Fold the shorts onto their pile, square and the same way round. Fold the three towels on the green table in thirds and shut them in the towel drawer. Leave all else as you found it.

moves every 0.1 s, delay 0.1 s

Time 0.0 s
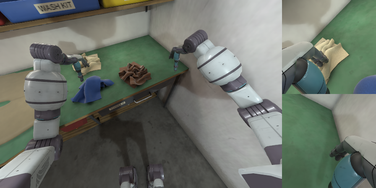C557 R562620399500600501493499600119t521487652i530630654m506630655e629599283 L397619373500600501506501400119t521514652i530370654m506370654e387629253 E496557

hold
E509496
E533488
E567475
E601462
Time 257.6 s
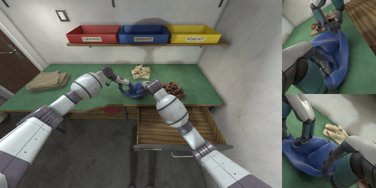C548 R508651382498599513486487598000t524551651i537567655m506567652e582644268 L465660398504600501403504477031t521467654i529414655m506418655e384604296 E500549

L501504500t500494499i500504499m500503499
L501504500t502483495i500512497m500507498
L501504500t502479494i500515496m500509497
L500504500t501488497i500510498m500505499
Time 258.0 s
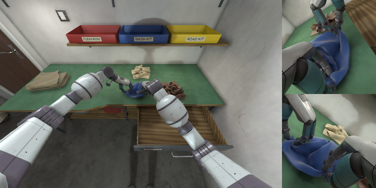C548 R508651382498599513486487598000t524551651i537567655m506567652e582644268 L466660398505600501403505477014t522456651i530420654m506423654e385605296 E500549

Lt500499500i500504499
L499504500t499505502
Lt499506502i500500501m500500501
Lt499507502i500499501m500499501
hold
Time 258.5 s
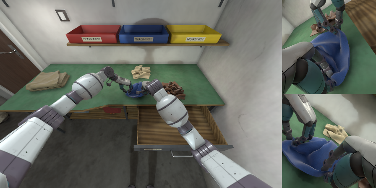C548 R508651382498599513486487598000t524551651i537567655m506567652e582644268 L466661398505600501403505477007t522453651i530425653m506426653e385605296 E500549

Lm500500501
Lt500503502i500498501
Lt500500501i500500501m500501500
Lt501489497i500506498m500504498
L500504501500500500500t503476491i500515495m500509496
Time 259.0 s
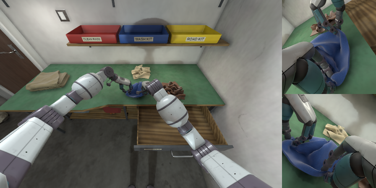C548 R508651382498599513486487598000t524551651i537567655m506567652e582644268 L466661398505600501403505477011t521457653i530425654m506427654e385605296 E500549

L501504501t504470488i500519493m500511496
L501504501500500500500t503477490
L501503500i499517493
L502504500500500500500t504478490i499518493m501506498
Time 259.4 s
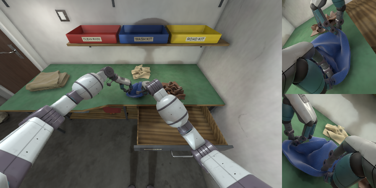C548 R508651382498599513486487598000t524551651i537567655m506567652e582644268 L467661398506600501403506477000t521447650i530428653m506434652e386605296 E500549

L502504500
L503503501t504478490i499519493
L503504500500500500500t504477490m500506497
L502504500
Li499519492m500506497
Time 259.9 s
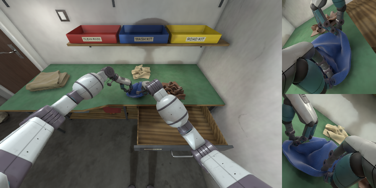C548 R508651382498599513486487598000t524551651i537567655m506567652e583644268 L468661398506600501403506477000t521447650i530429653m506435652e386605297 E500549

Lt504476489
hold
L501503501
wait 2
R500499501 L501499501500498499500
R500498501 L501494501500496499500
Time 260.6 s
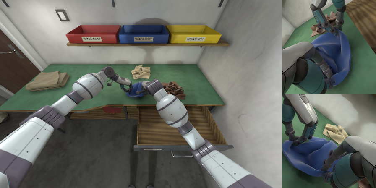C548 R508651382498599513486487598000t524551651i537567655m506567652e583644268 L468660398506600501403506477000t520447650i528429653m506436652e386605297 E500549

R500496500 L500488501501494499500i501520492
R500495500 L499484500501493498500
R500494500 L499485499501492498500
R500495500 L500488499501492498500t506478490m501505498
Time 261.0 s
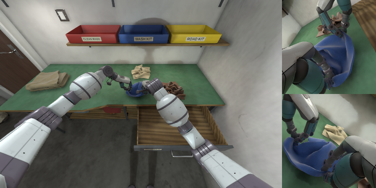C548 R508649382498599513486487598000t524551651i537567655m506567652e582643269 L468655398508600503406508468000t519444649i531431653m506437651e383605295 E500549

R500496500501500500500 L500491500501492499500t506479491
R501497500 L500492500501492499500
R501497500 L500493498501492499500
R501496500 L499493498501492499500t501511504i499495502m499497502
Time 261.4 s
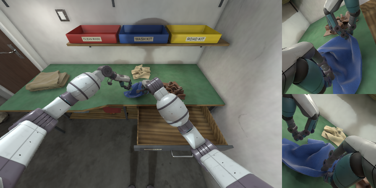C548 R508647382498599514486486598000t524551651i537567655m506567652e582643269 L468651398509599505410510457000t520441649i531434652m506436652e380605292 E500549

L499496499500495499500t501507504i499498502m499501502
Li499500502m500500502
L500501500i500503501m500501501
L500500500t501506501i500498500m500494500
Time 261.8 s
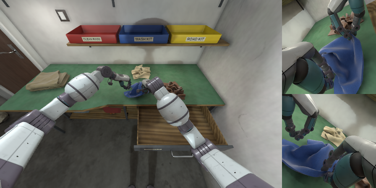C548 R508646383498599514486486598000t524551651i537567655m506567652e583643269 L468649398510599506413511452000t521449653i530432655m506435654e378605290 E500549

R502501499 Lt501509501i500493500m500491500
R504501498 L499500500500500501500t501512500i500490499m500488500
R507503497 L499501499499500502500t500512500i500489500m500488500
R508503496 L499501499t500512500i500489500m500488500
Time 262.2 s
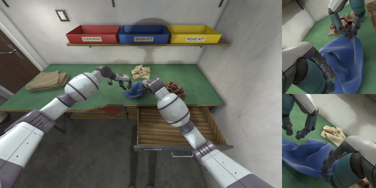C548 R509646382498599514486486598000t524551651i537567655m506567652e583643269 L467649398509599506413510452013t521458653i530425654m506425654e378605290 E500549

R508504496 L500502499499500501500t500512500i500488500m500488500
R508503497 L499502499499501502500t500512500i500488500m500489500
R508504497 L499501499499501502500t500512500i500489500m500489500
R508504496 L499501499
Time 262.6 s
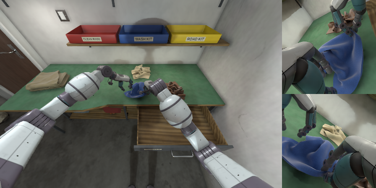C548 R513648381498599514486486598000t524551651i537567655m506567653e586643266 L467650397506600504412508453042t521472653i530411654m506411654e378604291 E500549

R508504496 L499501499499500501500
R507503496 L498500499499500502500
R507503496 L499500499499500502500
R508504496 L499501499
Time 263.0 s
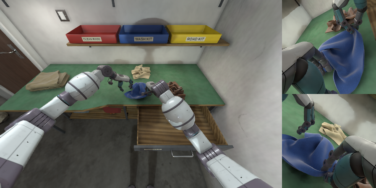C548 R516649379498599514486486598000t524551651i537567655m506567653e589644264 L466650397504600503412505452053t521479653i530406655m506405654e378603291 E500549

R508504497 L499501499499500501500
R506503497 L499501499499500501500
R504502498 L500501499499501501500
R503501499
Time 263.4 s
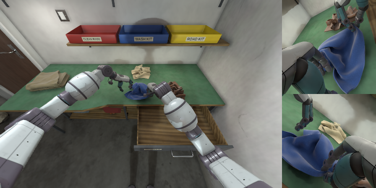C548 R519651377498599514486486598000t524551651i537567655m506567653e591644261 L466651396503600502412503452053t521479653i530406655m506405654e378603292 E500549

Rm500493497
hold
Rt502528488
hold
Ri491479491
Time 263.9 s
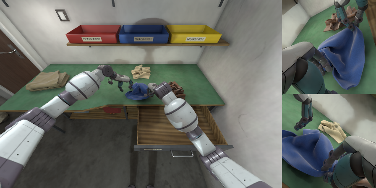C548 R519651377498599514486486598000t524551652i537567655m505566652e592644260 L466651396503600501412503453053t521479653i530406655m506405654e378603292 E500549

Rt501528487i491478490
Rt503528487i494476490m501493497
Ri500474489
hold
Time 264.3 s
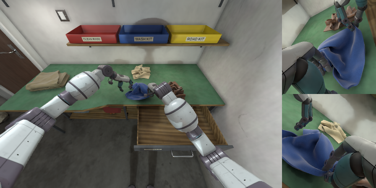C548 R519651377498599514486486598000t522552652i535568655m505566653e592644261 L466651396503600501412503453053t521479653i530406655m506405654e378603292 E500549

Rt503529487i494476489
hold
Ri498475489
Rm501492496
Lt500497500i500501500m500501500
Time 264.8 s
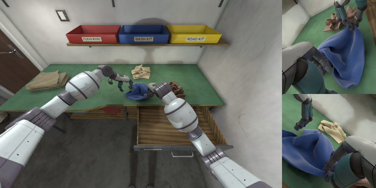C548 R519651377498599514486486598000t521552652i532568656m506566653e592644261 L466651396503600501412503453053t521479653i530406655m506405654e378603292 E500549

L500500498500501500500t500498500i499500500m501500500
Ri498474488 L500500496500503500500t500494500i500503500m500501500
L499500494500506499500t500499500i500501500
L499500492500508499500
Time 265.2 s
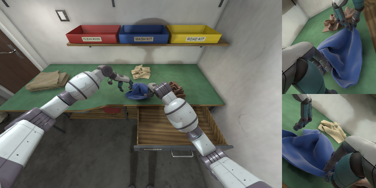C548 R519651377498599514486486598000t520553652i530569656m506566653e592644261 L466651395503600501410503456049t521475653i530407655m506406654e378603292 E500549

L500500491500509499500t500494499i500504500m500503500
L501500491500509499500t500501500i500501500m500501500
L500501491500509499500t500499500
L500501490500509499500t500503500i500499500m500501500
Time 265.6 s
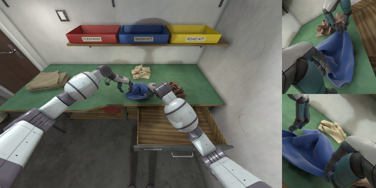C548 R519651377498599514486486598000t519553652i529569655m505565653e592644261 L466651391504600501405505468044t521473653i530409655m506407654e377603291 E500549

L500501490500509499500
L500502490500509499500
L500504489500509499500
L500507489500509499500
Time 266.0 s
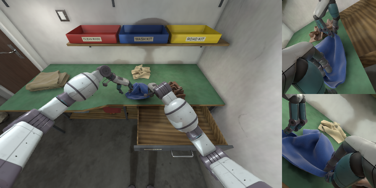C548 R519651377498599514486486598000t519553652i529569655m505565653e592644261 L466652387506600502402506481046t521475653i530409655m506408654e377604290 E500549

L501510492499506500500
L501514496499503500500
L501514499
L500512500
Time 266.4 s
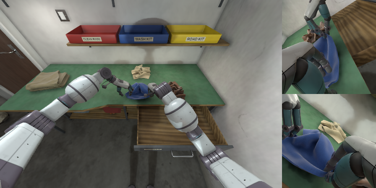C548 R519651377498599514486486598000t519553652i529569655m505565653e592644261 L466656384507600501401507489046t521475653i530409655m506408654e377605290 E500549

L500507500
L500503500
hold
hold
hold
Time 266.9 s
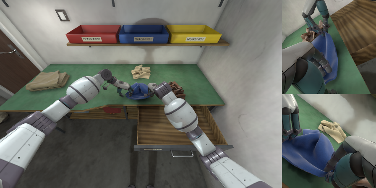C548 R519651377498599514486486598000t519553652i529569655m505565653e592644261 L466659384507600500401507488046t521475653i530409655m506408654e378607289 E500549

L500501500
L500502500
L500502500
L500502500
L500502500
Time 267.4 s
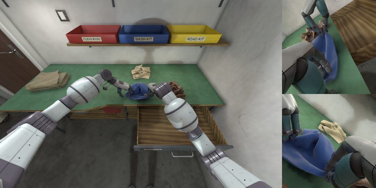C548 R519651377498599514486486598000t519553652i529569655m505565653e592644261 L466660384507600500401507488046t521475653i530409655m506408654e378607289 E500549

L500503500
L500503500
hold
L500502500
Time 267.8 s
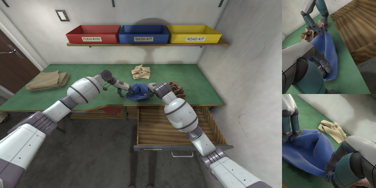C548 R519651377498599514486486598000t519553652i529569655m505565653e592644261 L466661384507600501401507488047t521475653i530409655m506408654e379607289 E500549

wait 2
Li500501500
Lt500496500i500505500m500504500
L501502500
L501501501i500505500m500505500
Lt500496500i500505500m500505500
L502501502t500496500i500505500m500505500
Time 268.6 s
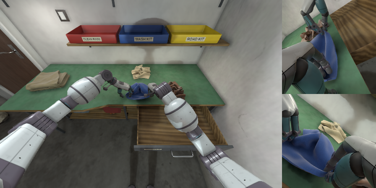C548 R519651377498599514486486598000t519553652i529569655m505565653e592644261 L467661384506600500401506488041t521474653i530413655m506412654e379607289 E500549

Lt500496500i500505500m500505500
L501501502t500496500i500506500m500505500
Lt500495500i500505500m500505500
L501501502t500495500i500506500m500505500
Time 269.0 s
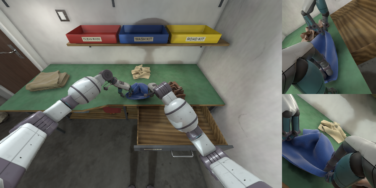C548 R519651377498599514486486598000t519553652i529569655m505565653e592644261 L467661385506600500401506488032t522471653i530419655m506418654e380607290 E500549

Lt499495500i500506500m500505500
L502501501t499495500i500506500m500505500
Lt499494500i500507500m500505500
Lt500494500i500507500m500505500
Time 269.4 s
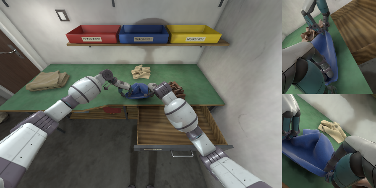C548 R519651377498599514486486598000t519553652i529569655m505565653e592644261 L468661385507600500401507488022t521467653i530425655m506424655e380607290 E500549

Lt500494500i500508499m500505500
Lt500494500i500509499m500506500
L499502501t500494500i500509499m500506500
Lt500494500i500508499m500506500
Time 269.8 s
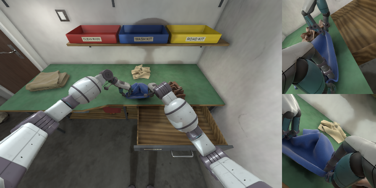C548 R519651377498599514486486598000t520553652i529569655m505565653e592644261 L468661385507600501401507488010t521460654i530431656m506429655e380607290 E500549

Lt500494500m500507499
Lt500494500m500502499
hold
Lt501487496i499510496m500506497
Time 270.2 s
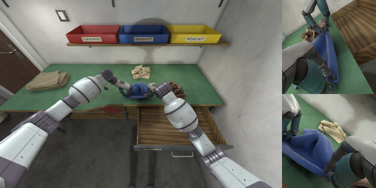C548 R519651377498599514486486598000t520553652i529569655m505565653e592644261 L468661386507600501401507489001t521456654i530436655m506433656e380608290 E500549

L499502500t502475490i498519492m501511495
R500499500 L499500500t504464484i498526488m501515494
R500496501500499500500 L499494500500497500500m501511495
R501492501501499500500 L500486500501493499500
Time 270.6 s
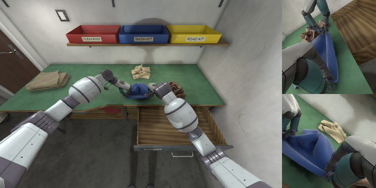C548 R519651377498599514486486598000t520553652i529569655m505565653e592644261 L468661385507600500401507488000t520455654i527437655m506438653e380607290 E500549

R502488501502498500500 L500478498501490498500
R502486499503497500500 L500475497501489497500t505465484
R503484499504497501500 L501475496502489496500
R504485499504497501500 L501477496502489496500
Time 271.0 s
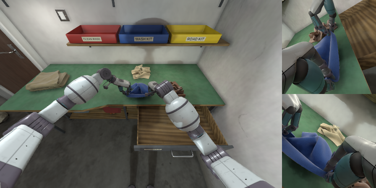C548 R520646378497599517483483597000t520553652i529569655m505565653e594643261 L468652385509600502403509476000t521454654i529437655m506438654e376606287 E500549

R504485499504496501500 L501477496503490495500
R503483499505496501500 L501478495503490494500
R504483498505497502500 L501479493503490494500
R505482498506497502500 L501479492503490494500
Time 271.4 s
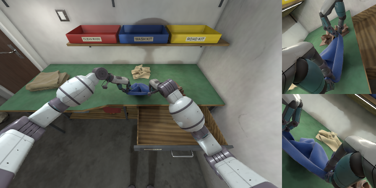C548 R521639377495597523478477595000t519553652i529569655m505565653e597641260 L469643383515599508409517462000t521453653i530437655m506438654e370606281 E500549

R505482498506496501500 L501479492503490493500e485498483
R504481498505496501500 L502480492503490493500
R504481498505496502500 L501479492503490494500
R504481498506496502500e515494497 L501479493504490494500
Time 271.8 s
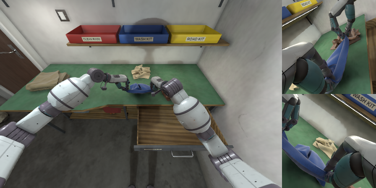C548 R523631377492595530474468591000t519553652i529569655m505565653e602640259 L469633380523596515418527450000t521453653i530437655m506438654e364605275 E500549

R505480498506496502500 L501477493505490494500
R505479497506497502500 L501477493506491494500
R503477496507497503500 L500476493506492494500
R503478496508497503500 L500476493507492494500
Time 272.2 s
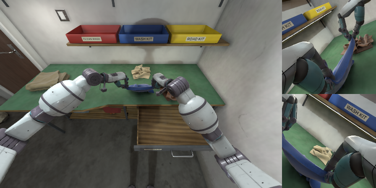C548 R524622376487592538470460587000t519552652i529569655m505565653e608638257 L470623377528593525429537441000t521453653i530437655m506438654e360606268 E500549

R504477497508497503500 L501476493507492494500
R504476496508497504500 L501476493507492494500
R504475495508497504500 L501475494507492494500
R503475495508497503500 L501475494507492494500
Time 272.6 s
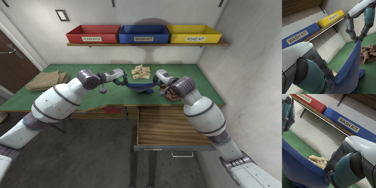C548 R526612375481586548469449580000t519552652i529569655m505565653e612636254 L470613375532587537440549437000t521453653i530437655m506438654e358609261 E500549

R503475495507497503500 L501474494507491494500
R503475495507497503500 L500475494507492494500
R503477496507498503500 L500477495506493495500
R502481496506498502500 L500481496505494496500
